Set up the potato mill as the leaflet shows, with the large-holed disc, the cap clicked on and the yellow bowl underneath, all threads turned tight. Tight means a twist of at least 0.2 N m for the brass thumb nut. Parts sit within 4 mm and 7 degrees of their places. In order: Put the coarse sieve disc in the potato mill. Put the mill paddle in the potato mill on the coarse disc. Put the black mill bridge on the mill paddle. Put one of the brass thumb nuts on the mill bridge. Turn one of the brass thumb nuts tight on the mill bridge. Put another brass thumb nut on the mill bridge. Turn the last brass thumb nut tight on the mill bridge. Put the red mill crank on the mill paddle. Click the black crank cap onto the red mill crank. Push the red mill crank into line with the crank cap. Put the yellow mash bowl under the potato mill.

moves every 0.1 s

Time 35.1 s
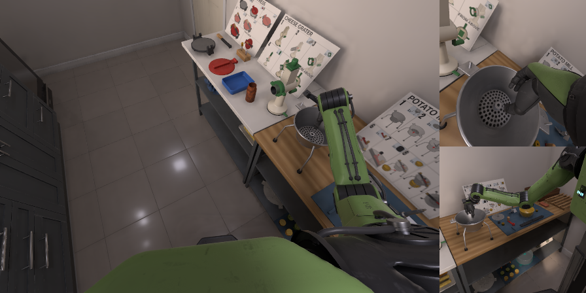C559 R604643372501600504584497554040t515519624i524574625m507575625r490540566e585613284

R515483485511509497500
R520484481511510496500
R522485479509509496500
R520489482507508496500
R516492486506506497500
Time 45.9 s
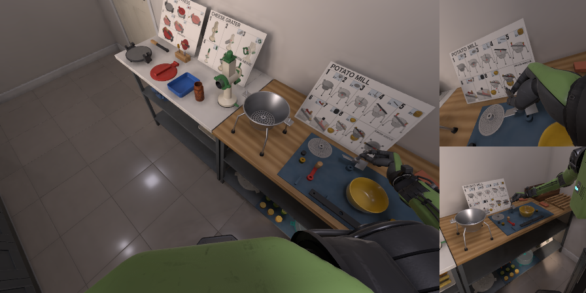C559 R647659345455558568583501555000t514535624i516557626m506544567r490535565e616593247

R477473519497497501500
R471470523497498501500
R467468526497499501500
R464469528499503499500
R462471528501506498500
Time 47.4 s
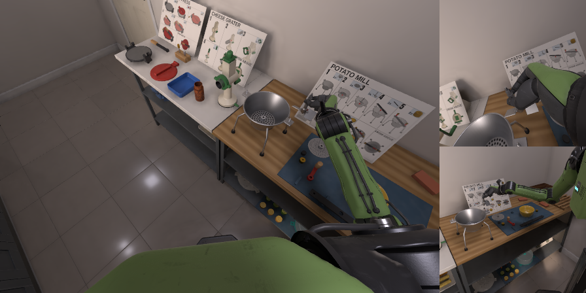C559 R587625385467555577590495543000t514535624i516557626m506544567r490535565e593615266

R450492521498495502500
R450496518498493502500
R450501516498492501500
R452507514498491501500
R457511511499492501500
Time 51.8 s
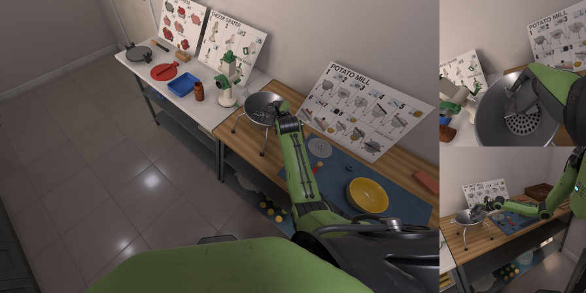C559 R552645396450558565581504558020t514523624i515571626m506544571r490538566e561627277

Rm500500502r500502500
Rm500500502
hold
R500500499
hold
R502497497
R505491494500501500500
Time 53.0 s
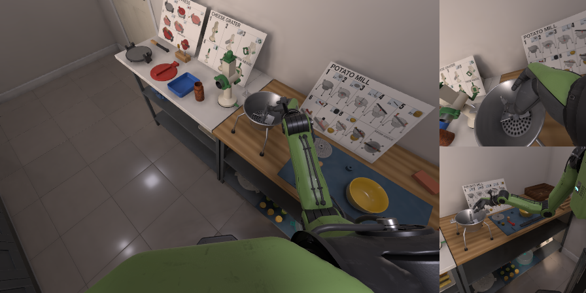C559 R557636390454559566583503556022t515521624i515573626m507543574r490540566e568626273

R516480472495502492500
R522483464496503492500
R525485459497503492500
R526489457497503492500
R526493457496502491500
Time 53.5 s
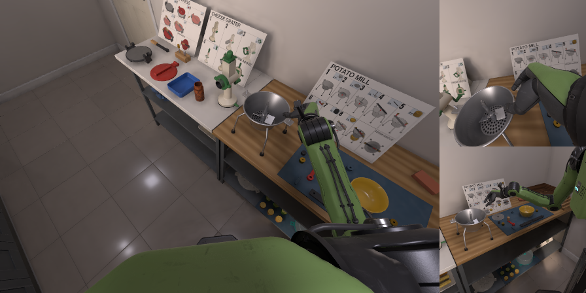C559 R569627371467570563585495552022t515521624i515573626m507543574r490540566e585621262

R525503459495500490500
R523516462493498490500
R519528469491496490500
R514538478490495491500
R509542487490495493500
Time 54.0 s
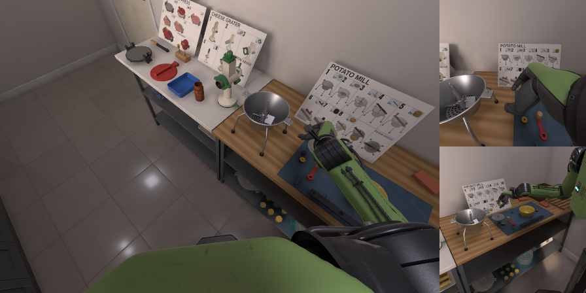C559 R581637353478583551581487557022t515521624i515573626m507543574r490540566e602610247

R504541493491495495500
R501535497493496497500
R500529499495496498500
R500519500497497498500
hold
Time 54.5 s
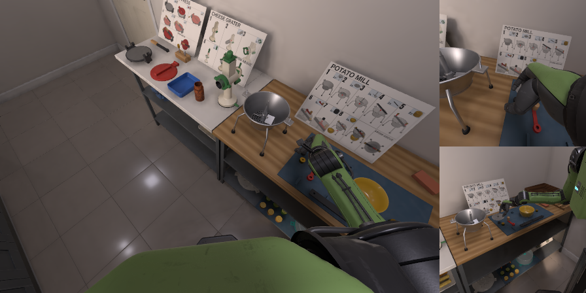C559 R582653351479589541576489563022t515521624i515573626m507543574r490540566e596615244

hold
hold
hold
B500500499
B500500488
B500500471
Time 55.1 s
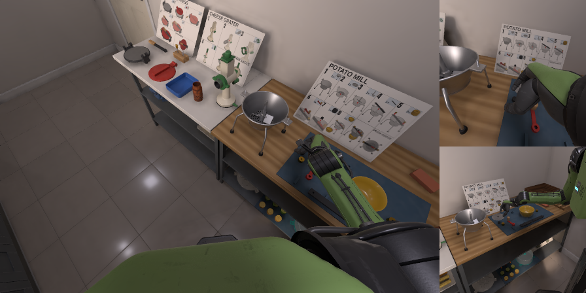C559 R582654351480589540576489564022t515521624i515573626m507543574r490540566e596616245

R501500499 B500500454
R502500498 B500500449
B500500455
B500500472
R498500501
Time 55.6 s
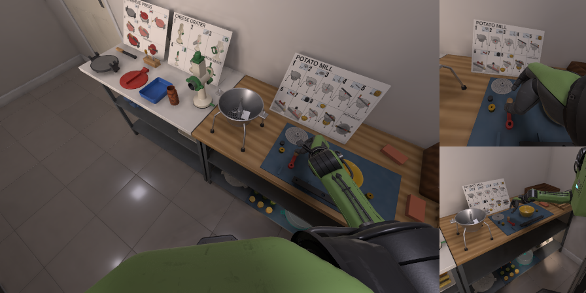C559 R582654351479589540576489564022t515521624i515573626m507543574r490540566e596615245

R497500502
hold
hold
hold
hold
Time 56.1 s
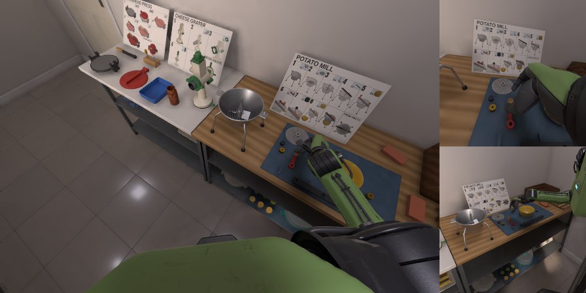C559 R582654351479589540576489564022t515521624i515573626m507543574r490540566e596616244

Rt500497501i500504501
Rt500487502i500515501
Rt500475501i500523500
Rt500472498i500527497
Rt501480497i501518497
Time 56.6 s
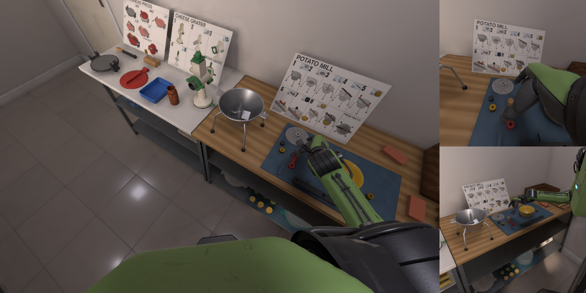C559 R582654351479589540576489564063t515494625i515601625m507544574r490540566e596616244

hold
Rt500496499
hold
R500500499t500503501i500496501
R504502494499499498500t500512501i500489501
R508505487497499497500t500512501i500488501
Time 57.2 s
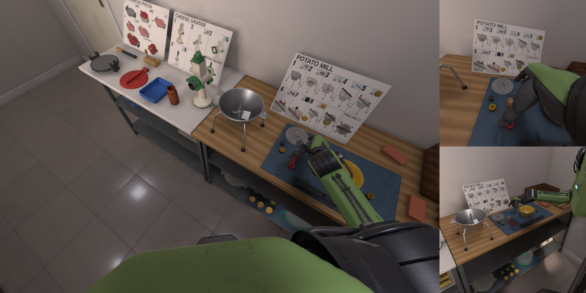C559 R583654350480590539576489564064t515492624i515600625m507544574r490540566e597615243

R512507480495498495500t500511500i500487495
R515509475494497494500t500508496i500487488
R519512470494496494500t500510489i501487483
R522514466494496495500t501512483i501490487
R524516463492495495500t500509486i500497494
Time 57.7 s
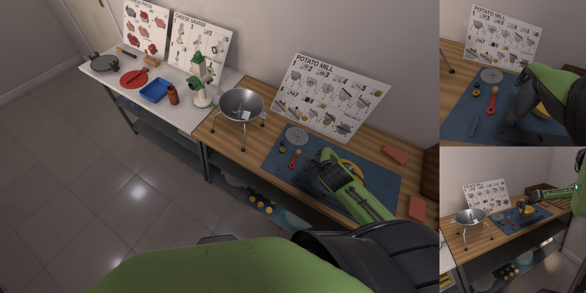C559 R592660336487595529571488570034t516512615i516577609m507544574r490540566e608603236

R524517461491495495500t500508492i500497499
R524519461489495494500t500503497i500497500
R523521463488494493500t500504499
R520521468489494492500i500497499
R515519474490494492500t500502500i500499500
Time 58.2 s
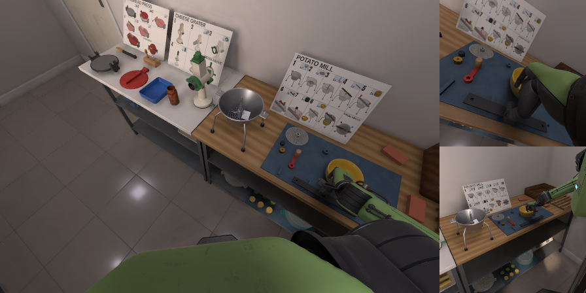C559 R605670317496599511562494578024t516520606i517573607m507544574r490540566e617588232

R510516483492495492500i500497499
R505514489493496493500i500501500
R502510495495497495500
R500507498496498496500
R499504500
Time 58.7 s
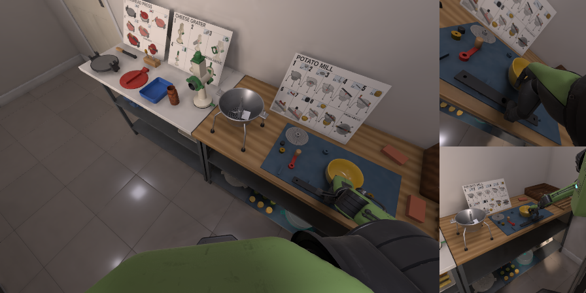C559 R608676311506600500556497582023t516521606i517573607m507544574r490540566e613593229

hold
hold
R500500500
R500501500
R500505500
R501511501499500500500
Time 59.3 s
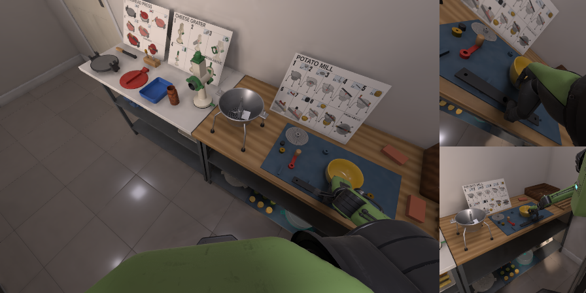C559 R608678311507600498556497583023t516521606i517573607m507544574r490540566e612595229

R501517501
R500519502498500500500
R500519501
R500517501499499501500
R500513500
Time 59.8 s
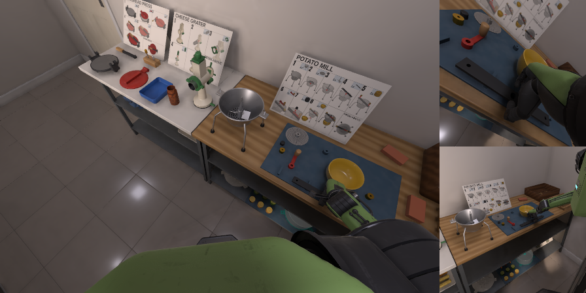C559 R608687312507600496556499583023t516521606i517573607m507544574r490540566e604604228

R500508500
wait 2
R500500500
hold
Rt501504500i500496501
Rt501505500
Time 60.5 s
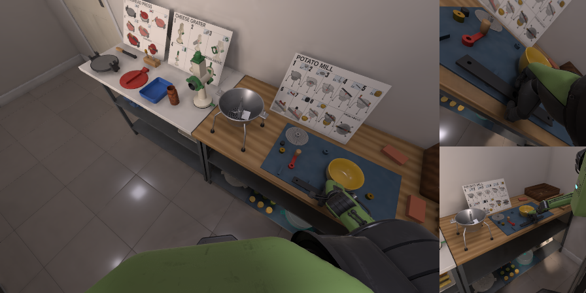C559 R608689312506600496555500583022t516521607i517573607m507544574r490540566e603606228

Ri501495500
Ri501495500
Rt500502500i501495500
Ri500495500
Rt500499499i500498499
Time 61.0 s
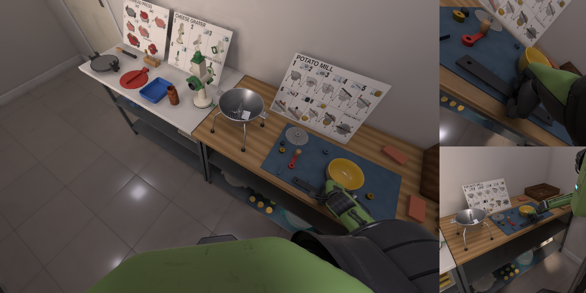C559 R608689312506600496555500583014t517525607i517565608m507544574r490540566e603606228

Rt500504498i501495497m500500498r500501498
Rt501509497i502492496m500500497r500500497
Rt501510497i502491496m500500497r500500497
Rt501511496i502489495m500500497r500500497
Rm500500497r500500497
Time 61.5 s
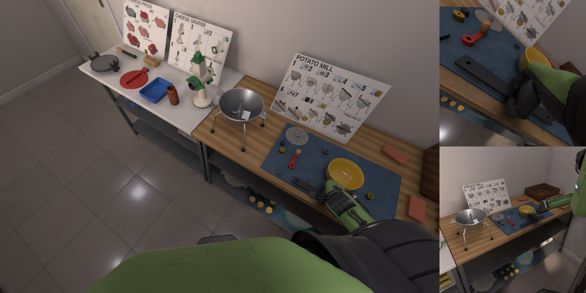C559 R608689312506600496555500583013t517527606i518565608m507544570r490540562e603606228

Ri501488495m500500497r500500497
Rm500500497r500500497
hold
Rm500500497r500498502
Rm500500498
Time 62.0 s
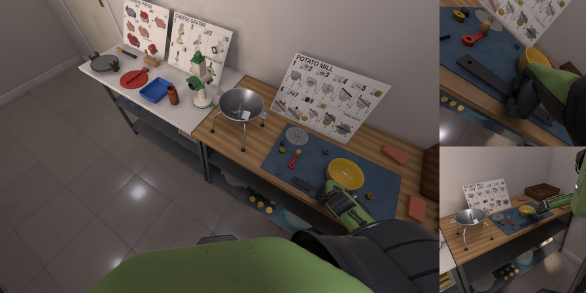C559 R608689312506600496555500583013t517527607i517565608m507544566r490539560e603606228

hold
Rr500498502
hold
Rr500498502
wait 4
R500493500
R500486500500501499500
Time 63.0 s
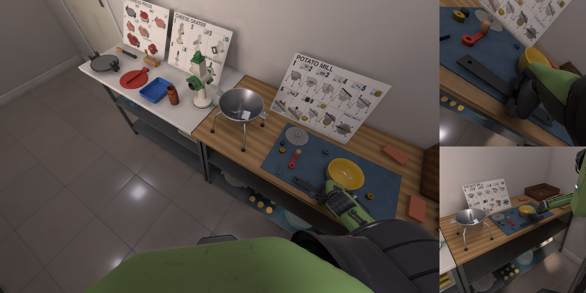C559 R608688311506600496556500583013t518527607i517565608m507544565r490536564e604605228

R500481501501502499500
R499478500501503498500
R499473502500505497500
R499468504500508496500
R500462507502510495500
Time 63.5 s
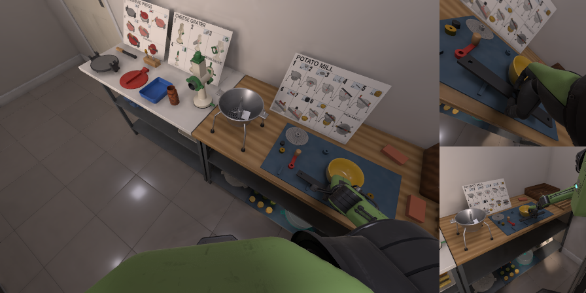C559 R608676312510599496562496579013t518527607i517565608m507544565r490536564e610598230

R500456511502510493500
R500453516503511492500
R500452520503511491500
R501452523502512491500
R502452525501512492500
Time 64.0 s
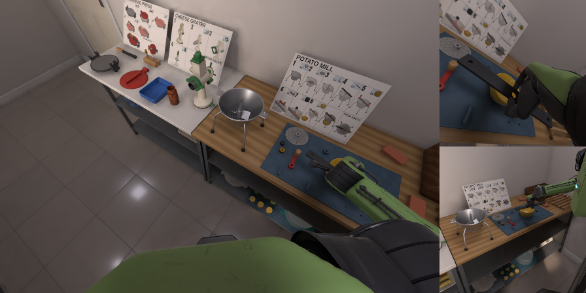C559 R609652321523597498575483565013t518527607i517565608m507544565r490536564e613596240

R503454527500511494500
R504456527500509496500
R504461525500507497500
R504466522500506499500
R503472518500504500500
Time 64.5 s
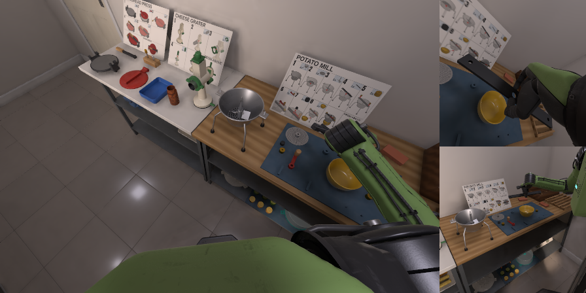C559 R611631334529596494583478552013t518527607i517565608m507544565r490536564e607603257

R502479514501502500500
R501488508501501500500
R501495502
hold
hold
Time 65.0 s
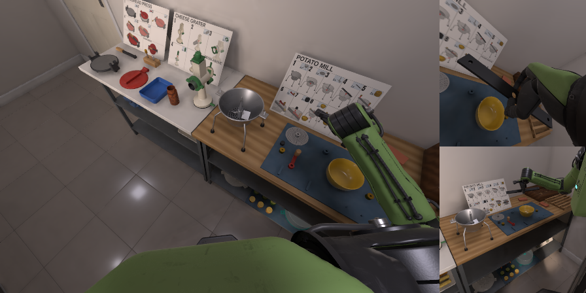C559 R611625338529596494584478550013t518527607i517565608m507544565r490536564e606603263

hold
hold
B500500503
B500500512
B500500527
R499499501 B500500543
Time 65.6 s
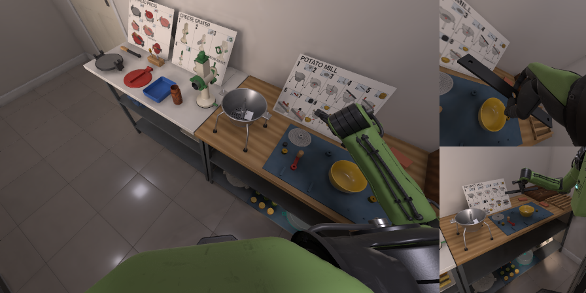C559 R611625338529596494584478550013t518527607i517565608m507544565r490536564e606603264

B500500555
B500500565
R499500501 B500500572
B500500577
B500500578
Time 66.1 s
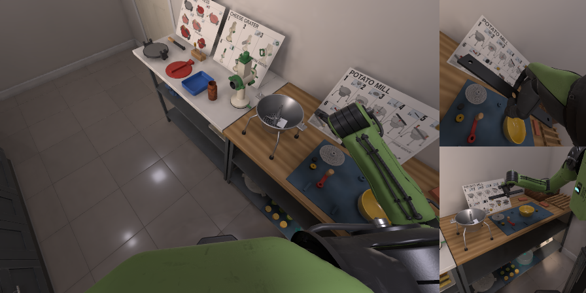C559 R611625338528596494584478550013t518527607i517565608m507544565r490536564e606604263

R499499500 B500500576
B500500571
B500500564
B500500554
B500500541
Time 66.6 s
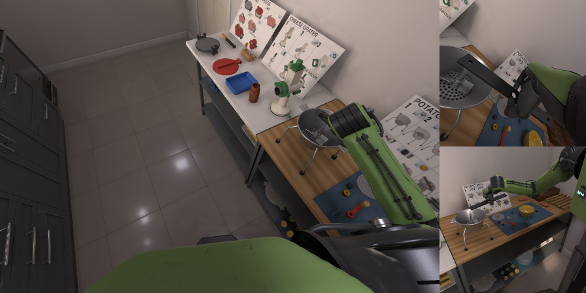C559 R611625338528596494584478550013t518527607i517565608m507544565r490536564e605604265

R500500499 B500500526
B500500512
R501500498
hold
hold
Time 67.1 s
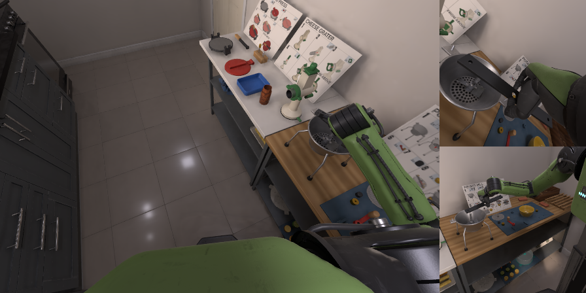C559 R611625338529596494584478550013t518527607i517565608m507544565r490536564e606603263

hold
hold
R503502507500501501500
R507505515500502503500
R509508523500504505500
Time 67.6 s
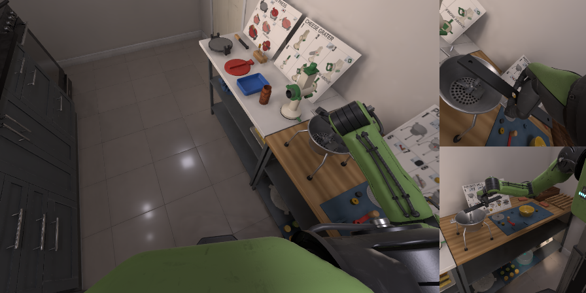C559 R613626341527596494585479549013t518527607i517565608m507544565r490536564e605604265

R509510529500505507500
R508512534500505509500
R506514536499504509500
R504513533499503509500
R501511528500502508500
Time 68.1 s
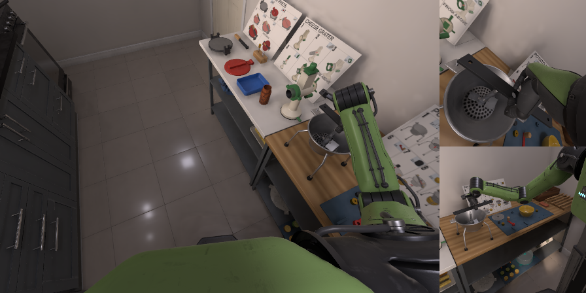C559 R616633357511599490591494542013t518527607i517565608m507544565r490536564e595607280

R499509520500501506500
R498507513501500504500
R498504506
hold
hold
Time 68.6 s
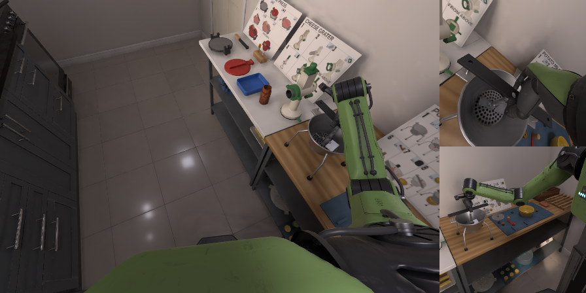C559 R615636364505599490591499541013t518527607i517565608m507544565r490536564e591607286

R500500500
R500502500
R500504499499500500500
R500505499
R500505499499500500500
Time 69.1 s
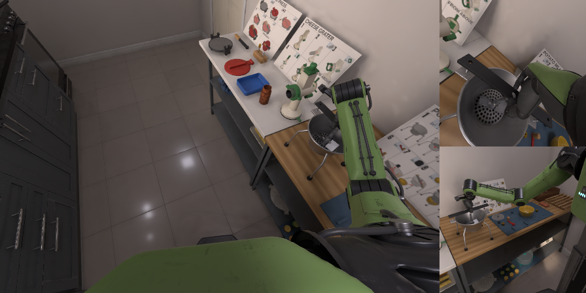C559 R615637363505599490591500541013t518527607i517565608m507544565r490536564e591608286

R500505499
R500505500500500500500
R500505500
R500506500
R499506499501500500500
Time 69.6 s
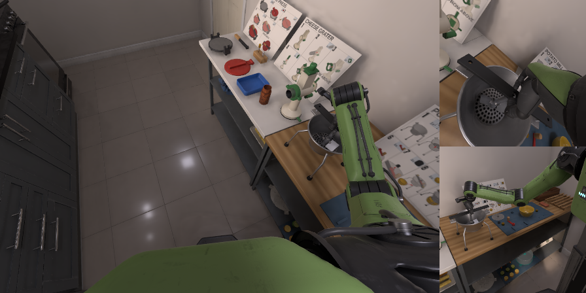C559 R615640363504599489591500541013t518527607i517565608m507544565r490536564e591608285

R499505500
R500505500
R500505500
R499506500
R499505500501500500500
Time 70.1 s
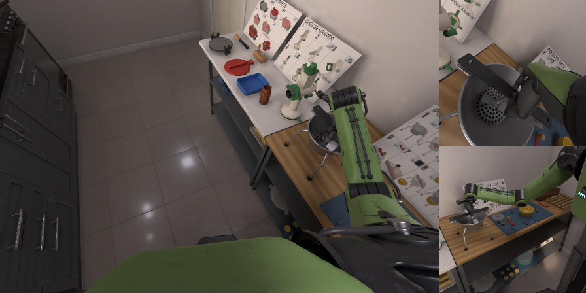C559 R615643363504599490591500541013t518527607i517565608m507544565r490536564e590609284

R500505500
R500504500
R500505500
R499505499500501500500i501493497r500498502
R500506499
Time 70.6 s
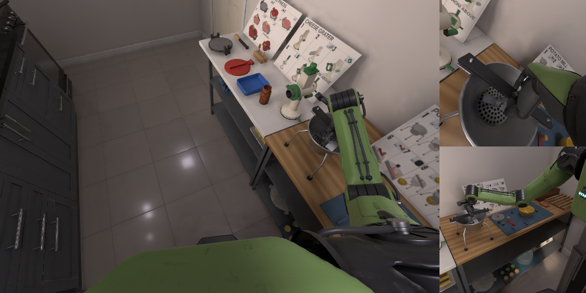C559 R615645364503600492591500541013t518527607i517565608m507544564r490535564e590610284

R500500500500500500500
Rr500499502
R501498500
Ri501494498
hold
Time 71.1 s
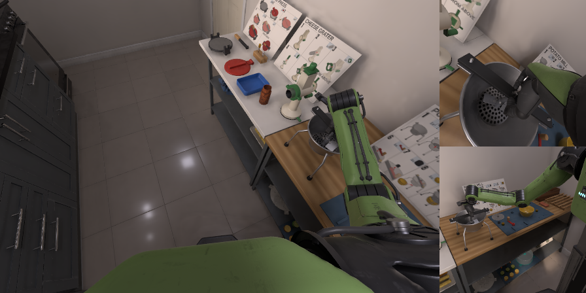C559 R615645363503600492591500541012t519527606i517566608m506544565r490533567e590610283

hold
R500496499
R500492499
R500490499499500499500
R499490500i501494498
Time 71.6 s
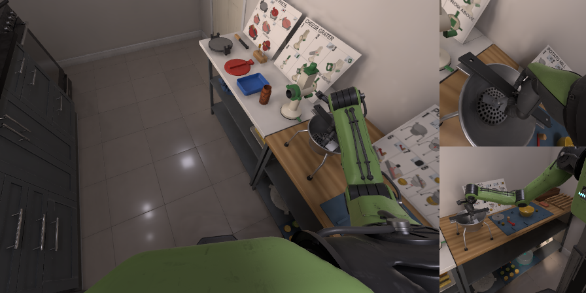C559 R615643363504600491591500541012t518528606i517566609m507544565r490533567e590609284

R499491500
R499492500499500500500
R500495499
hold
hold
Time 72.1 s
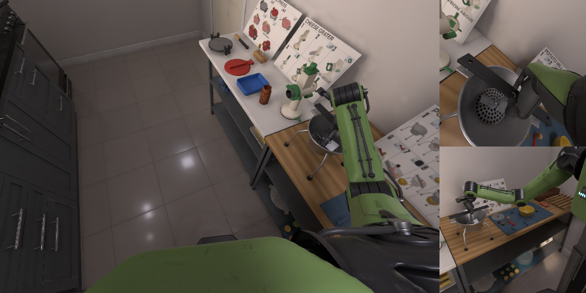C559 R615640363505599490591500541012t517528606i517567609m507544565r490533567e591609285

hold
R499500500502500500500
R499500500505501499500
R499501499506502499500
R499503499
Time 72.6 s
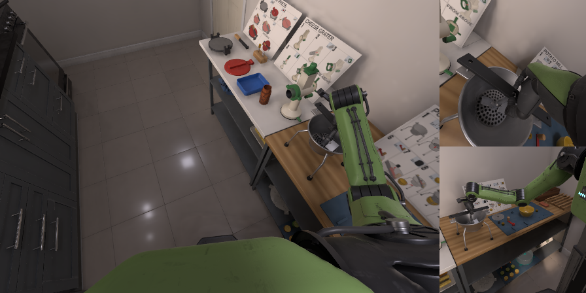C559 R615640363505600496592497540012t517528606i517567609m507544565r490533567e592609282

R499505500
R499506501501500500500
R499506500501500500500
R499506499501500500500
R500506500
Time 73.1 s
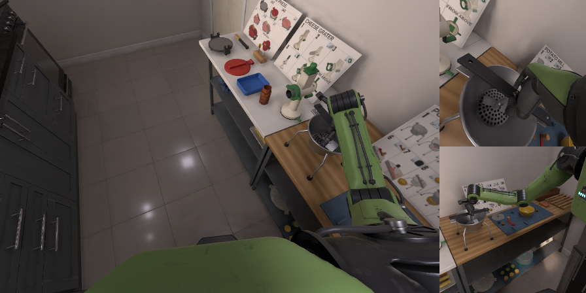C559 R615643363505600498592497539012t517528606i517567609m507544565r490533567e591610281

R500506500501500500500
R499506500
R499505500
R500504500500500500500
R500504499i501495498
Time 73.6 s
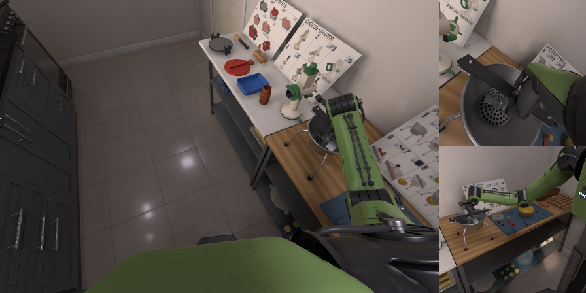C559 R615646363504600499592497539012t518528606i517567609m507544564r490533567e591611280

R500504499500500500500
hold
Ri501494498
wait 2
Rt500504498i500497499
Rt499500500i500499500
Rt500498500i500501500
Rt500497500i500503500
Rt500496501i500504500
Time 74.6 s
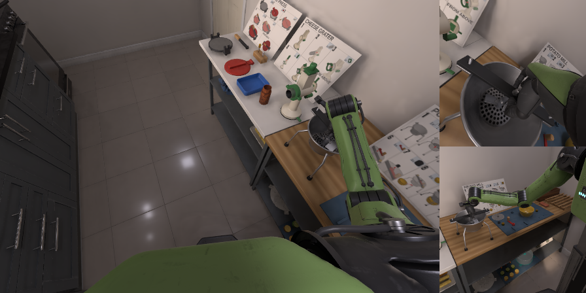C559 R615647363504600499592497539015t518527606i518569609m507544565r490533567e591611280

Rt499494500i499506499m500500502r500502500
Rt499495500i499504499m500500506r500504500
Ri499501499m500500506r500505499
Rm500500506
Rm500500503r500503500
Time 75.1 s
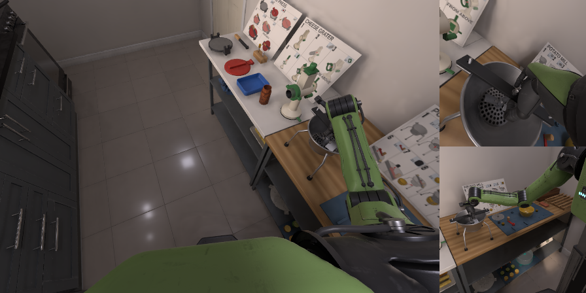C559 R615647363504600499592497539023t517521606i516574608m507543571r490538566e591611280

Rm500500503r500502500
Rm499500504
R500495501
R500486501500501499500m500501503
R499476500500502499500
R499469499500503499500m500500499
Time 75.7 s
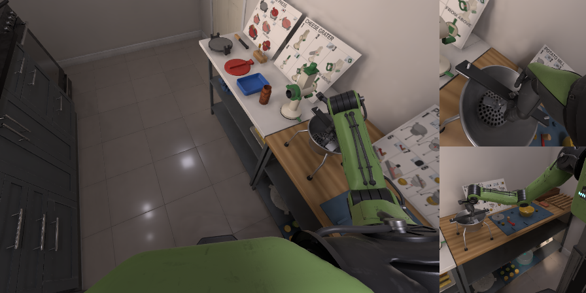C559 R615643363505600499592496539023t517521606i516574608m506544576r490540566e592610281

R499462497500503498500
R499455494500504497500
R497453488501504496500
R496457481504504494500
R495466474508502492500
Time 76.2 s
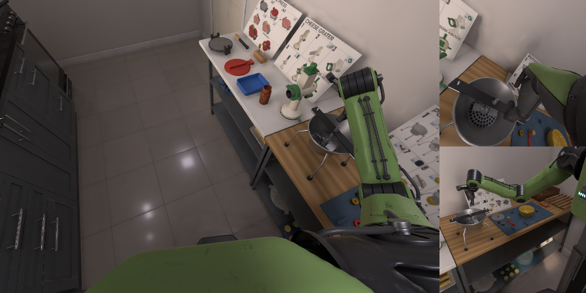C559 R614620358511599502594489532023t517521606i516574608m506544575r490540566e597605282

R495476468511501489500
R494496466509501491500
R494521468504503497500
R496537477497505503500
R498541489492506506500
